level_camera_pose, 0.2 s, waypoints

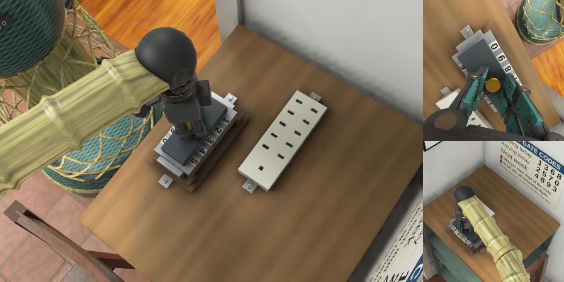R -125 765 335, 0 100 1, -7 -1 100, 31. Camera 858, -11 93 36, 99 11 0
R469691334500600501493499600031

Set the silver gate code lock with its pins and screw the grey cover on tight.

R469691334500600500485500599012
